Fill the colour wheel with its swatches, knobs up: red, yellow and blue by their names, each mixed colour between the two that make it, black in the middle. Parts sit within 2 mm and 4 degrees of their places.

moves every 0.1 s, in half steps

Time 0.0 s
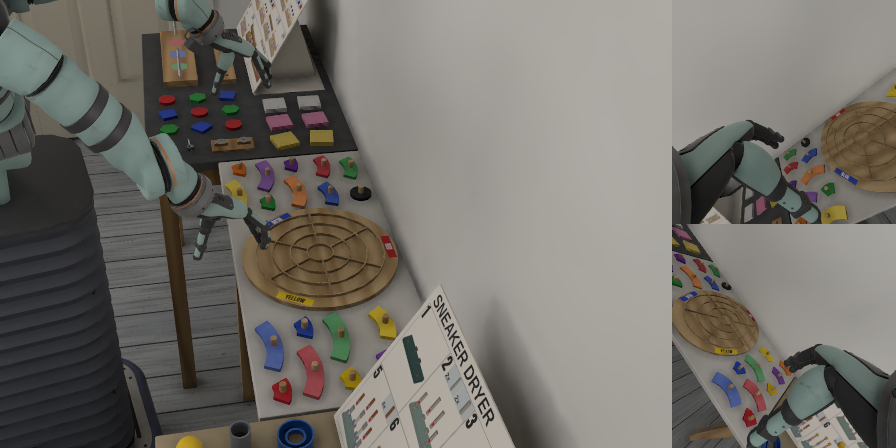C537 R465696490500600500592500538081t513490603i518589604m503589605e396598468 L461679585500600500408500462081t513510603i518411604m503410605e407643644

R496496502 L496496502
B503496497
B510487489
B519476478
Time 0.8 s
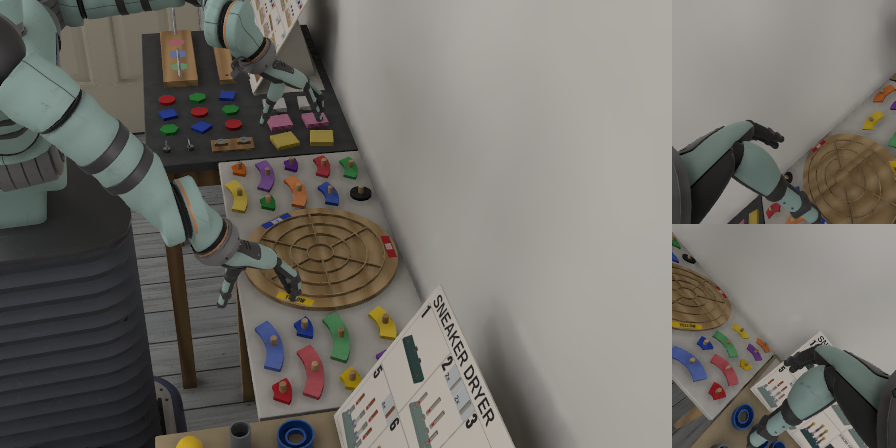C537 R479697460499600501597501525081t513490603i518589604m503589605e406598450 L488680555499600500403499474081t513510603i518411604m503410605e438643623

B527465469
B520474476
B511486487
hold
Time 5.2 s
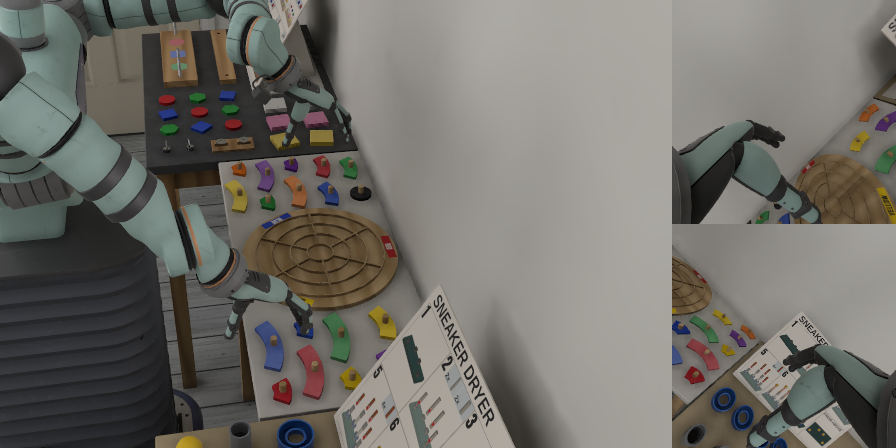C537 R481696447500600500598500520081t513490603i520589604m505589605e410598438 L496679541500600500402500480081t513510603i520411604m505411605e454643609

R497502505 L500504512
L500504508500498500500
hold
R497502505t500503501i500494501m500496500 L500502510500498500500t500497501i500506501m500504500
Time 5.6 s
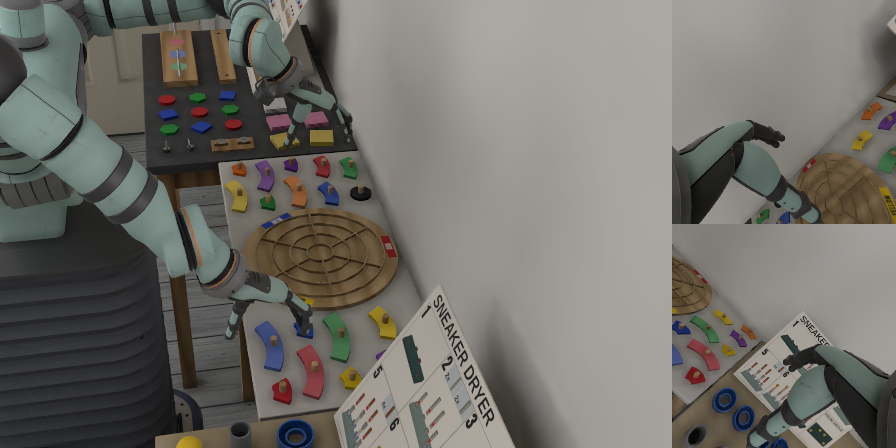C537 R482697447500600500598500520081t513490603i520589604m505589605e410598438 L497680543500600500402500478081t513510603i520411604m505411605e454644610

R499514514t500509501i500488501m500491500 L505520536500490500500t500491501i500512501m500509500
R499528524t500511501i500486501m500488500 L514540562500482500500t500489501i500514501m500512500
R501542533t500512500i500488500m500488500e525542460 L524556582500478500500t500488500i500512500m500512500
R503548535t500511500i500489500m500488500 L527566595500474500500t500489500i500511500m500512500
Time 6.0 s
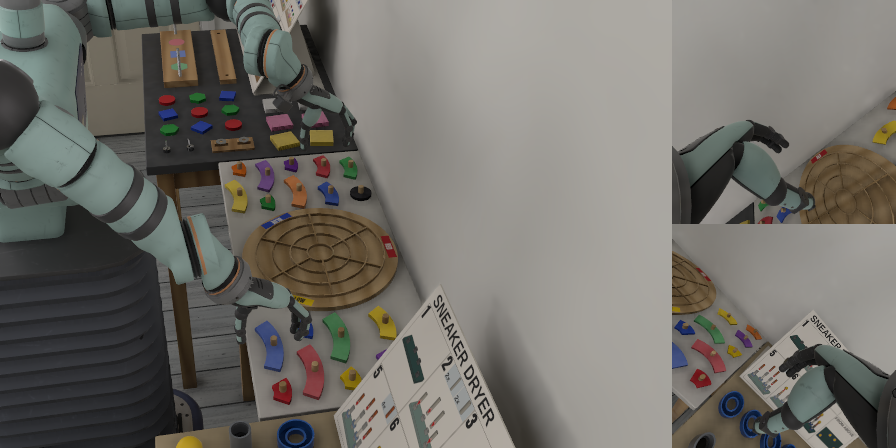C537 R482705453500600500598500520060t513502605i520573606m505576605e414604432 L501691557500600500406500465060t513498605i520427606m505424605e453648618

R501550537t500511500i500489500m500488500 L529568600500472500500t500488500i500511500m500512500
R500552539t500513500i500489500m500488500 L528568602500470498500t500487500i500511500m500512500
R500552539t500512500i500488500m500488500 L526568601500470498500t500488500i500512500m500512500e481550545
R500550539500496498500t500511500i500494500m500488500 L526570601500472500500t500489500i500506500m500512500
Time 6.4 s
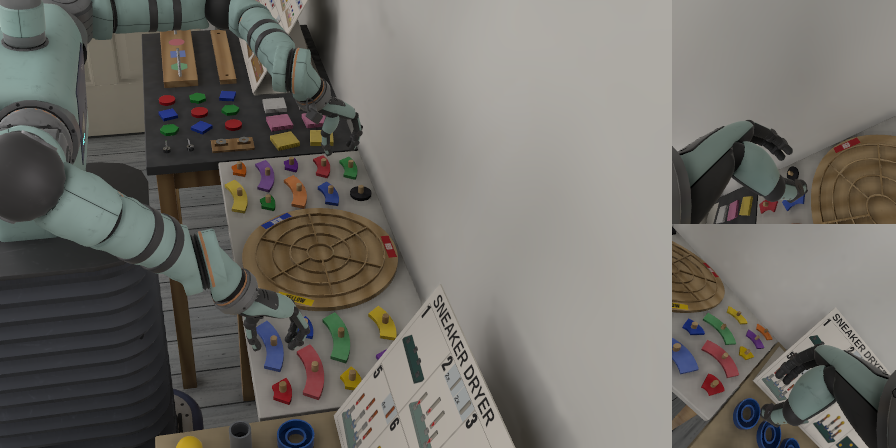C537 R483718461500600500598500520033t513516605i520560606m505562605e421619422 L508707580500600500417500445032t513484605i520440606m505438605e449658630

R501548537500486498500t500510500i500494500m500495500 L528570602500472500500t500491500i500506500m500505500
R501550535500474500500t500503500m500495500 L528568602502470498500t500497500i500504500m500505500
R501552535500456500500t500504500i500497500 L526568601502470498500t500496500
R501550537500442500500t500503499i500497499m500497499 L527570597500472498500t500497499i500503499m500503499
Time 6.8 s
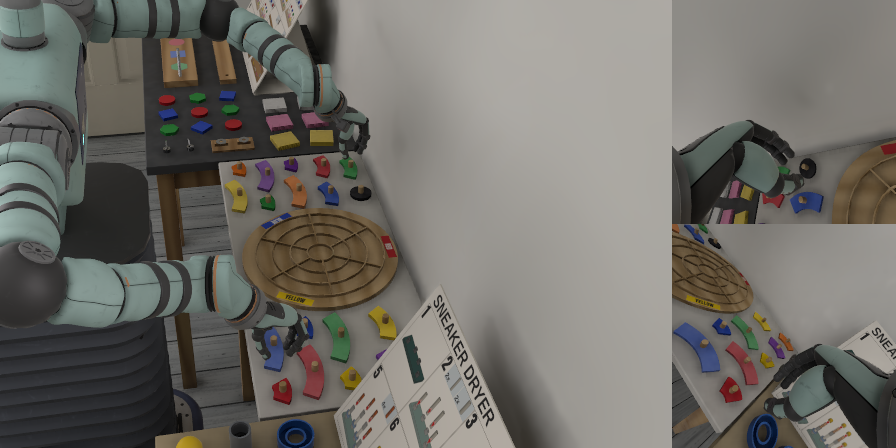C537 R484730469499600500589501545021t513522605i520555606m505556605e419646412 L515723602500600500431500427021t513478605i520445606m505444605e445667637

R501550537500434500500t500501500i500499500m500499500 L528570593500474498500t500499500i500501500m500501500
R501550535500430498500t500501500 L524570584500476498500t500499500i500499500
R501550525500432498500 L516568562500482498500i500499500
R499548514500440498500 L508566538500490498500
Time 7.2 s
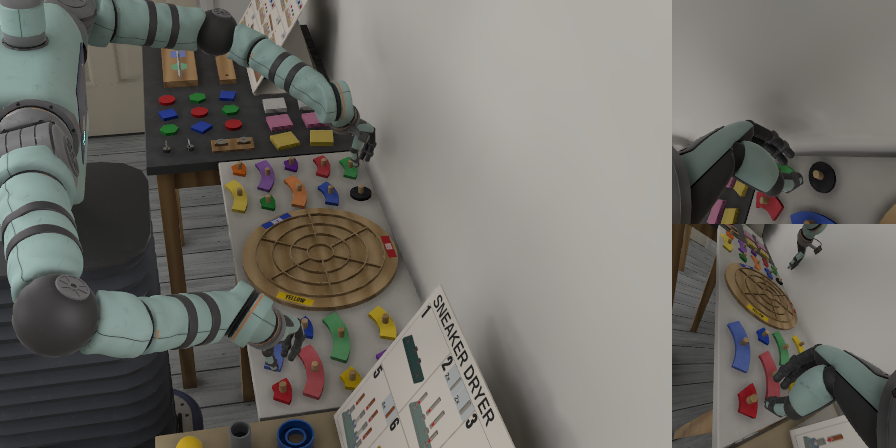C537 R485742475499600500556500583019t513523605i520555606m505555605e426659413 L520740619499600500444500417019t513477605i520445605m505445605e443675636

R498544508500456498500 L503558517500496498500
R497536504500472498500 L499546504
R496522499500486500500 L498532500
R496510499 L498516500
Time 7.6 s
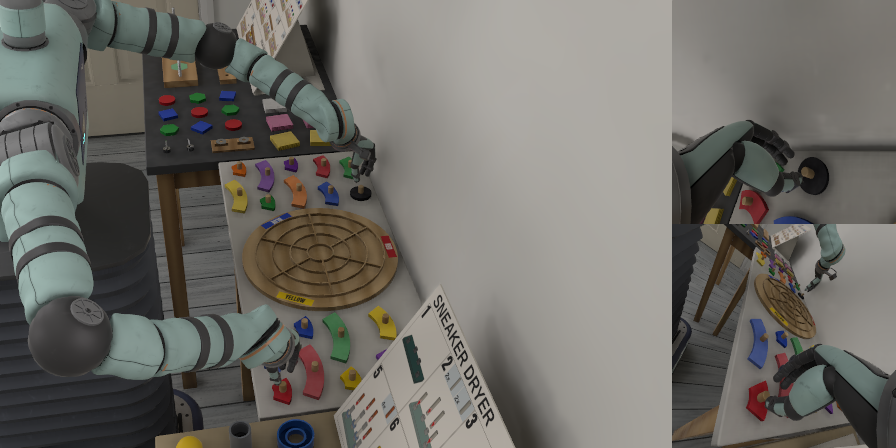C537 R485749476500600501540500591019t513524605i520555606m505555605e428668415 L520749620500600500445500417019t513476605i520445605m505445605e443681633

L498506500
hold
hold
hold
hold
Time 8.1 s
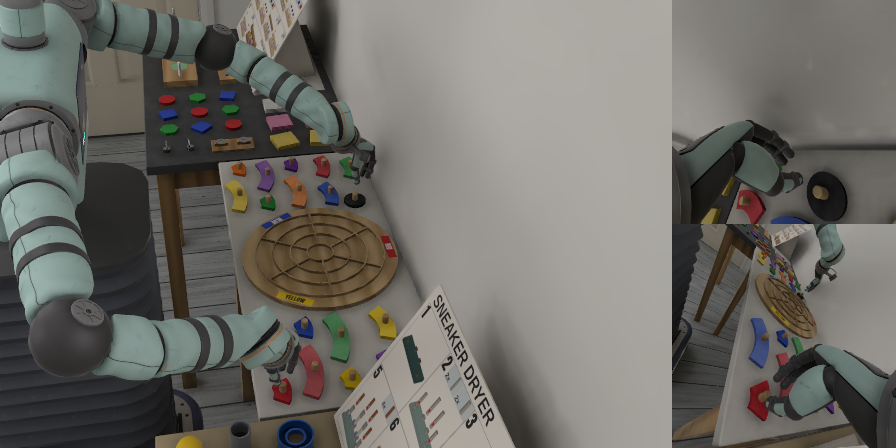C537 R484750476500600500540500591019t513524605i520555606m505555605e428669415 L520750620500600500444500417019t513476605i520445605m505445605e443682632

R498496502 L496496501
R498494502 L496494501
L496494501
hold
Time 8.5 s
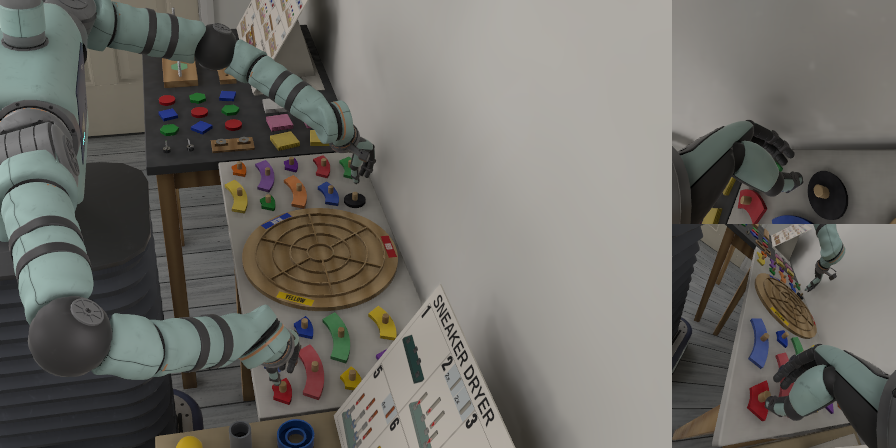C537 R484749476500600500540500591019t513524605i520555606m505555605e428669415 L520749620500600500444500417019t513476605i520445605m505445605e443681632

L498496502
R498496502
L496496497
L489492483500506500500
L485492472500510500500e501494506
L484504470500510500500e502500500
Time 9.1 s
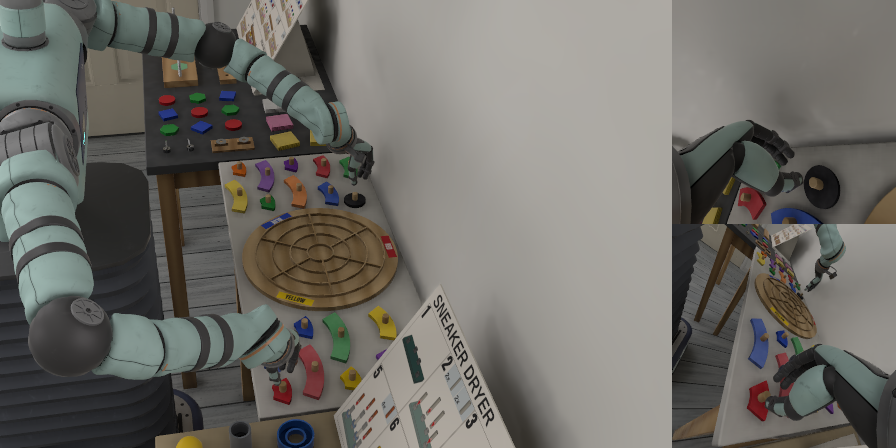C537 R484749476500600500540500591019t513524605i520555606m505555605e428668415 L518749616500600500441501419019t513476605i520445605m505445605e443681633

L485516472500510500500e499510494
L491522486
L495522497t500496500i500503500m500504500
L498520502t500495500i500504500m500505500
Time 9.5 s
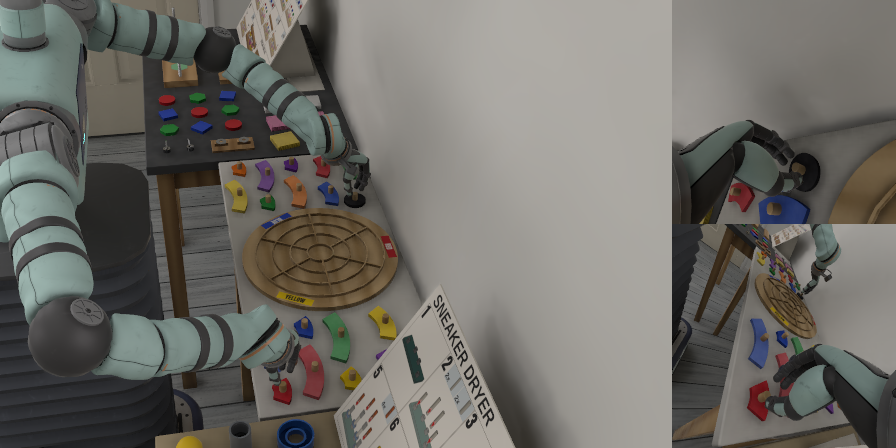C537 R484749476500600500540500591019t513524605i520555606m505555605e428668415 L517754612500600501438501422018t513476605i520446605m505445605e442683632

L498516502t500495500i500504500m500505500
L498508502t500495500i500505500m500505500
L498502502t500498500i500501500m500501500
Lt500494498i500503499m500503498
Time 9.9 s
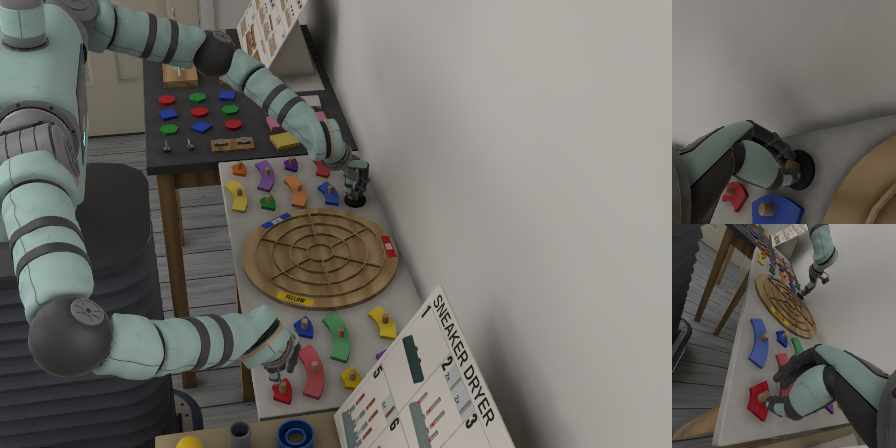C537 R484749476500600500540500591019t513524605i520555606m505555605e428668415 L517756613500600501438501422008t513471605i520450605m505451606e442685631

Lt500496499i500501500m500501499
Li500503499m500503499
L498490502m500502500
L498472502i499503499
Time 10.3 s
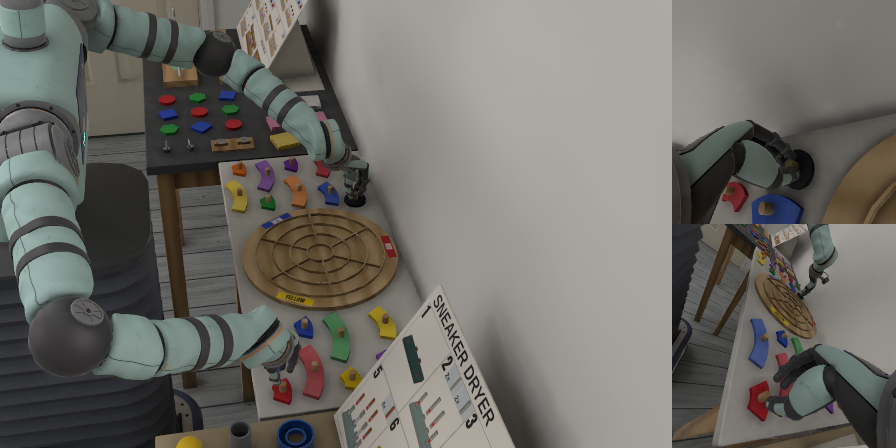C537 R484749476500600500540500591019t513524605i520555606m505555605e428668415 L517756612500600501438501422006t513470605i520451605m505452605e442685631

L496454497498502500500t500496499
L491442486498504500500i499501500
L484442468501508496500i500502499
L473464441501516494500t501495498e503486505
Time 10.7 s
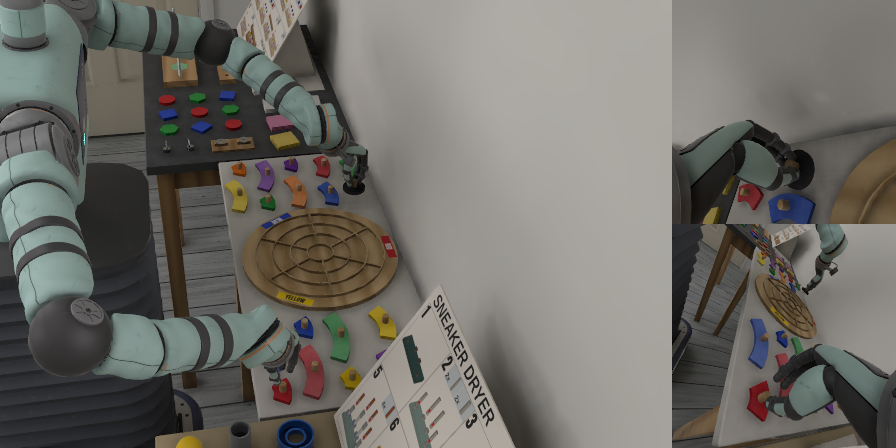C537 R484749476500600500540500591019t513524605i520555606m505555605e428668415 L515745609502600500435502424006t513470605i520450605m505452605e442680635

L464484415500522492500m500502499e504498493
L456494397500526490500e503510484
L452498386498530487500e505518475
L450502386497532487500e506522469
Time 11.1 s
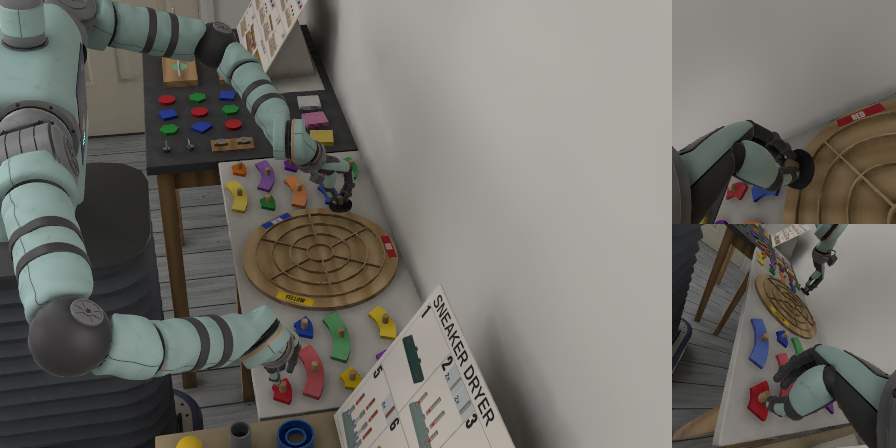C537 R484749476500600500540500591019t513524605i520555606m505555605e428669415 L508743590509600500423507436005t513469604i520451605m505452605e443682632

L453506392496528489500e507522465
L461514412498522491500
R498496502 L472520437497518493500
L483522466
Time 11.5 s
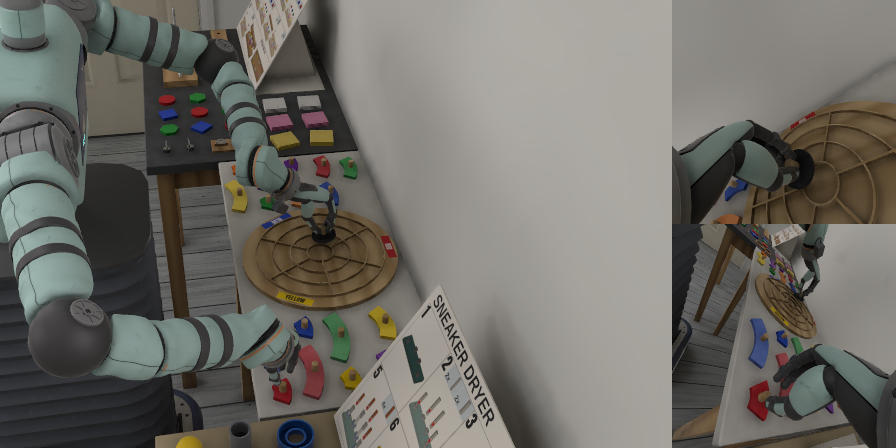C537 R484749476500600500540500591019t513524605i520555606m505555605e428668415 L499747566517598495412513454005t513469604i520451605m505452605e444687625

L490518488498504498500
L496510497
hold
L498498502
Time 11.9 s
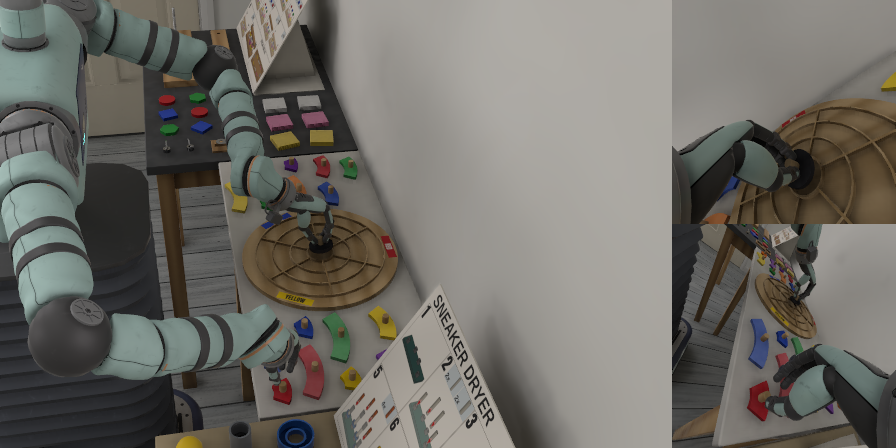C537 R484749476500600500540500591019t513524605i520555606m505555605e428668415 L498750564518598494412513455005t513469604i520451605m505452605e443689624

L498498502
hold
hold
R500502502 L500502500503500496500
R500508500 L500510500503500495500
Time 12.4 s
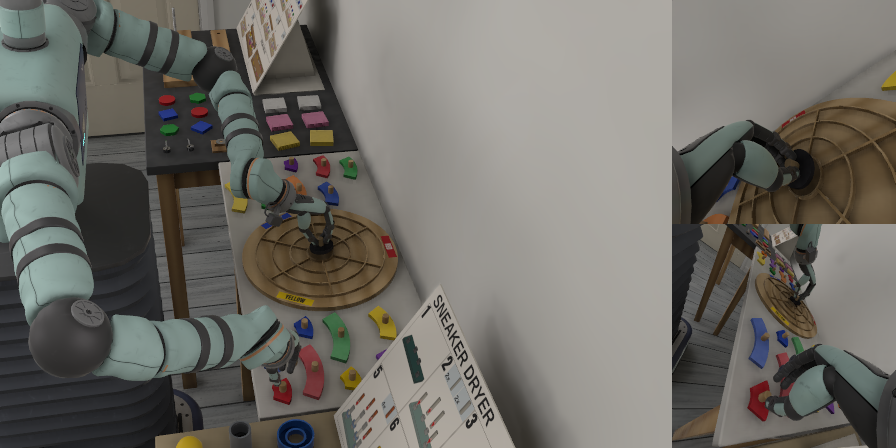C537 R484750476500600500540500591019t513524605i520555606m505555605e428669415 L498750564519598495412515455005t513469604i520450605m505452605e443689623

R500514498 L498510500503500496500
R500520500t500503500i500496500m500497500 L498508502
R498520502t500505500i500494500m500495500 L493504503
R498518502t500505500i500494500m500495500 L491500502501500506500t500497499
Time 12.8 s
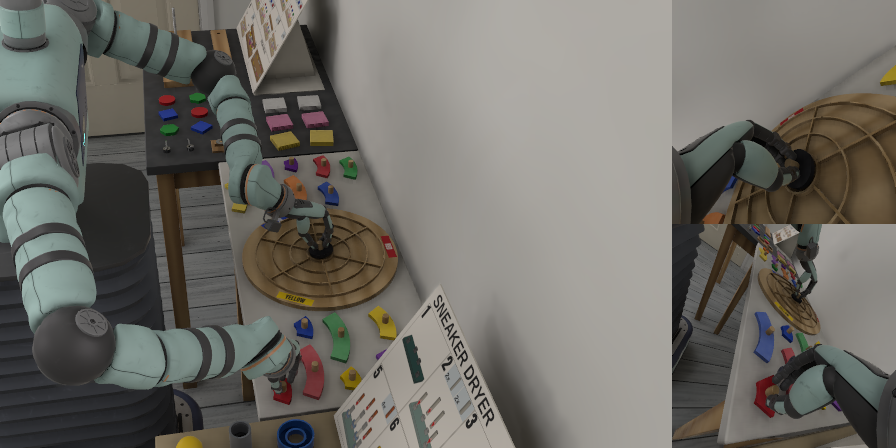C537 R485755475499600500540500591014t513526605i520552606m505553606e428673416 L498753564520598497412517455005t513469604i520450605m505452605e442691622

R497510504t500505500i500495500m500494500 L500504502508500520500t500499500i500501500m500501500e512486482
R498504502t500502499i500497499m500498499 L508508500512500531500t500501500i500499500m500499500
Rt500506498i500496498m500497498 L507504497508500522500t500501500i500499500m500498500
Lt500502500i500498500m500497500
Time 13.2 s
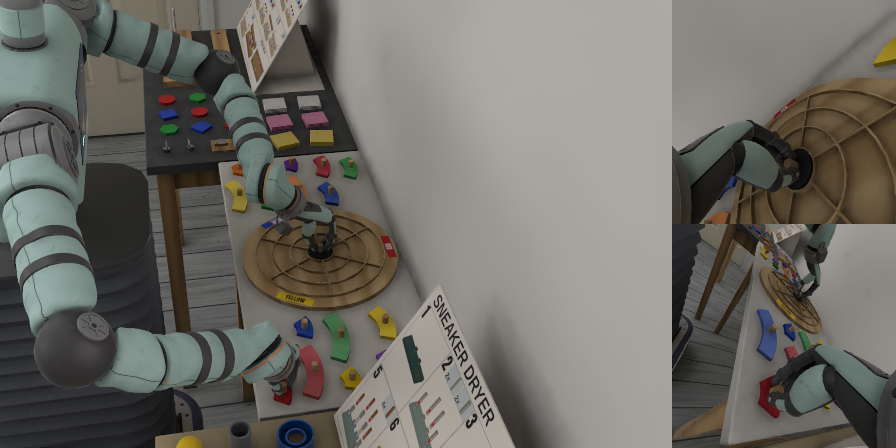C537 R485757475500600500541500591006t513529604i520547605m505549605e428674416 L498755564503600503410504456007t513470604i521449605m505451605e445688618

Lt501503500i500497500m500497500
R500492502i499498500m500498500 L497494504t501505500i500496500m500496500
R498476502 L498482502i500498500
R497456504 L498468502t500503500m500497500
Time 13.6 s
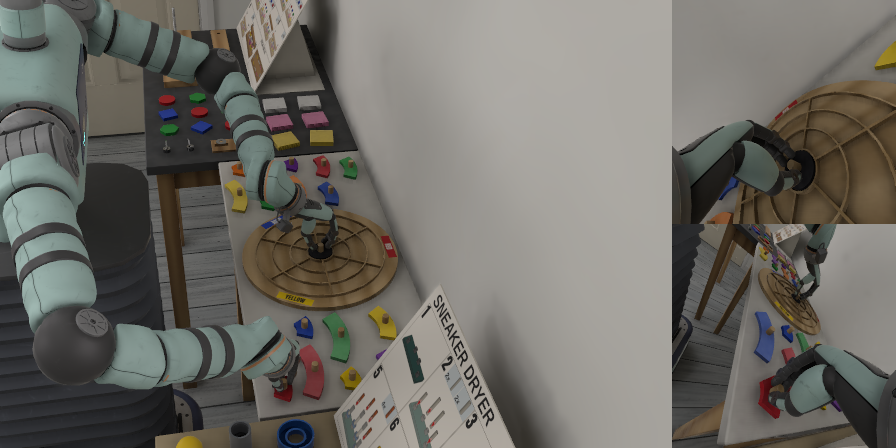C537 R485753476500600500541500591006t513530604i520547605m505549605e428673416 L498752564503600503410504456015t513474604i521446605m505447605e445688618

R501442515500500498500 L494458511500506500500m500498500
R504438529 L487458524500516502500t499501500i499499500
R513458558501498496500 L478470547500532502500e489466575
R521482588 L471486570498546502500e471462600
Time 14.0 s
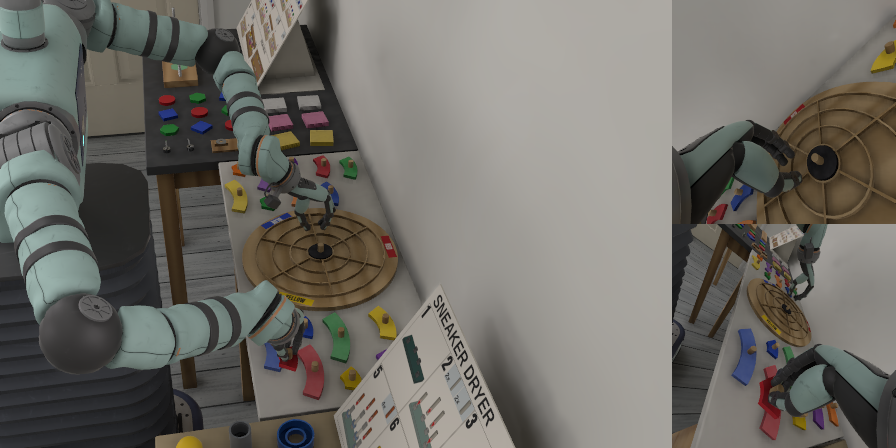C537 R487744485502600500540499592006t513530604i520547605m505549605e431668416 L495745572503600502404504473017t513475604i520445605m505446605e444682629

R525492609501498494500 L464496586498558502500e452458617
R528494620502498492500 L458498595500566502500e437450618
R528496622502498492500 L453498599500568502500e429442608
R528496624502498492500 L453498599499568504500
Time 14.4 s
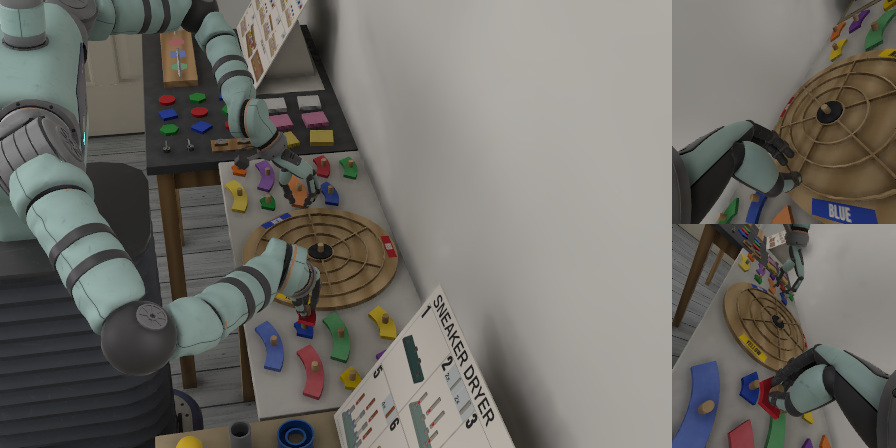C537 R493743508506600501538497592006t513530604i520547605m505549605e443681427 L487745589503600500401503515017t513475604i520445605m505446605e431672654

R530496624502498490500 L453500599499570504500
R528498622502498490500 L454500597500570502500
R527498616502498492500 L457498589500566502500
R527498610502498492500 L462498586500560502500
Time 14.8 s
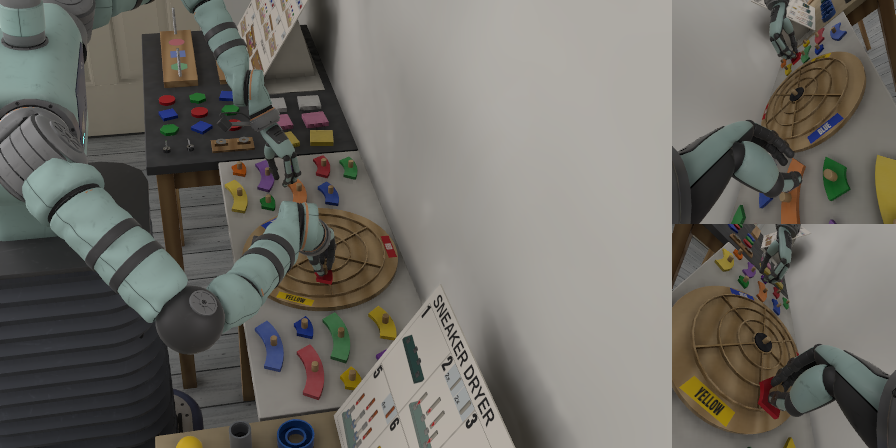C537 R501743538512599502536494593005t513530604i520547605m505549605e455693447 L476746612501600499426501567017t513475604i520445605m505446605e421654665

R527498610502498492500 L467496591500560500500e554388448
R526502612502498492500 L466494595502562500500
R524510601502498492500 L460502584503558507500
R518516581 L467510569503546505500
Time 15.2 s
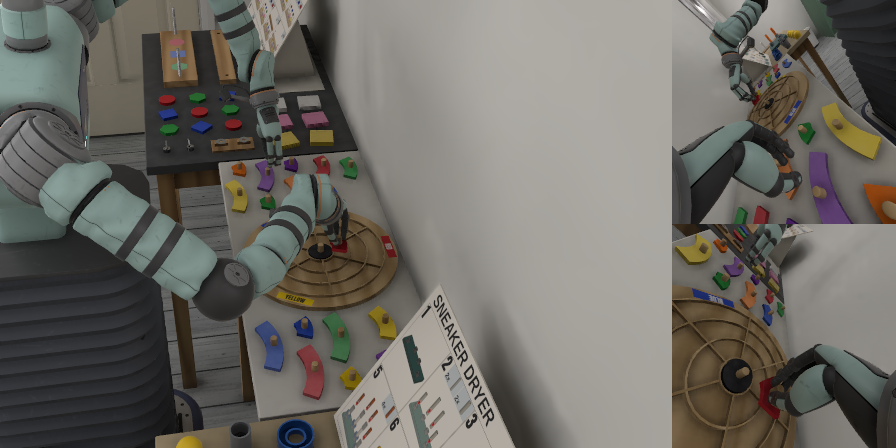C537 R507745561516599503534491594005t513530604i520547605m505549605e463698469 L469746631501600499461501592017t513475604i520445605m505446605e428638658

R508522553501500496500 L474518546503530505500e501526504
R503522523 L485516522502516502500e502522502
R499516504 L495508505e502518502
R498508498502500498500 L498504498e502512500
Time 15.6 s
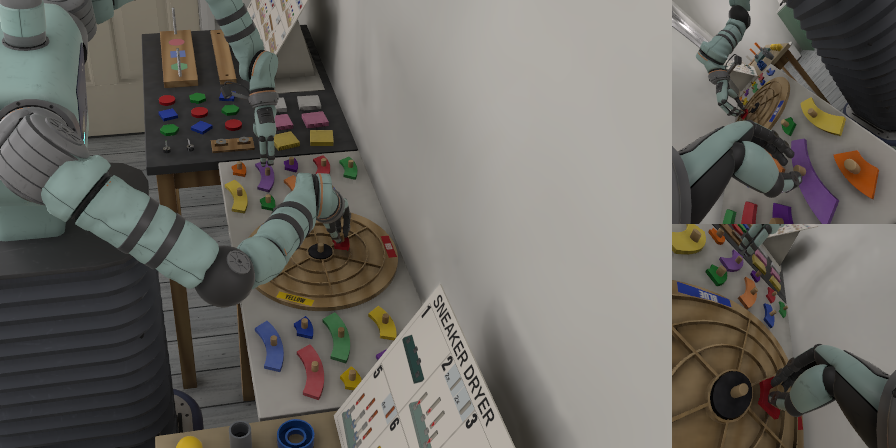C537 R508750567517598503534491594005t513530604i520547605m505549605e463700477 L467750636500600499472501596017t513475604i520445605m505446605e427643660

R501500496 Le500508502
hold
hold
hold
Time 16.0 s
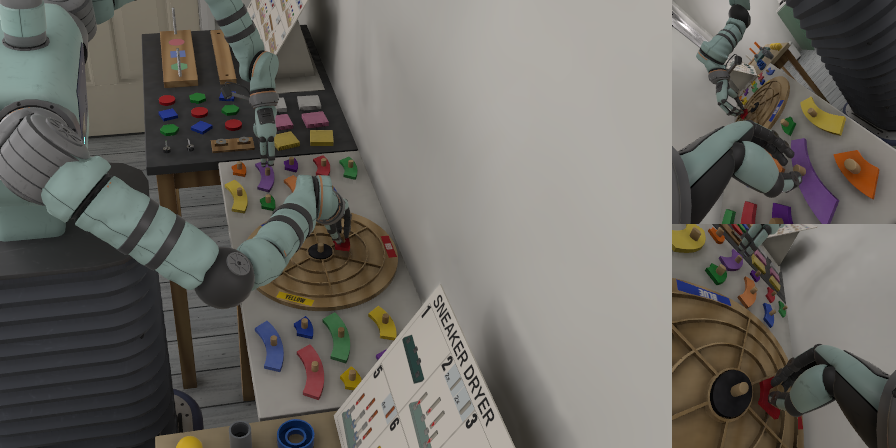C537 R508750567518598504534490593005t513530604i520547605m505549605e463700477 L467750636500600500472500596017t513475604i520445605m505446605e426643660

hold
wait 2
R499498496 L501496496
hold
L499496496
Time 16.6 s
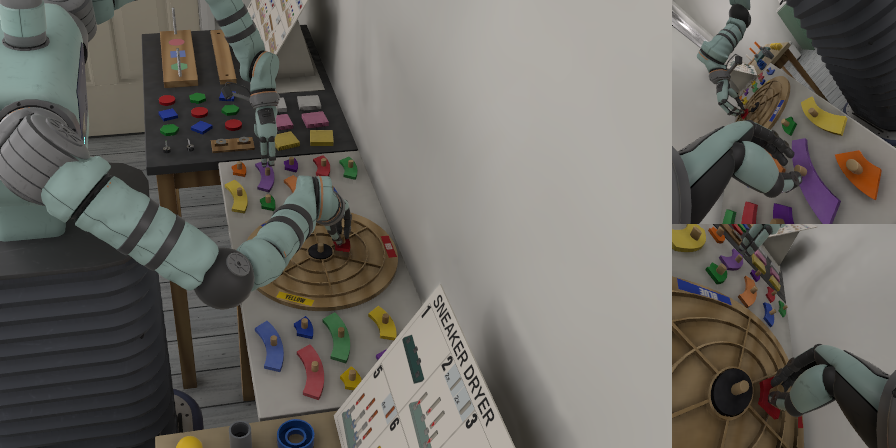C537 R509750566518598504534490593005t513530604i520547605m505549605e463700477 L467750635500600500471500596017t513475604i520445605m505446605e427643660

R498496498
hold
R498498498 L498498498
R498504498505498497500 L501502496
R496508497507496495500t501504499m500497498 L503506496
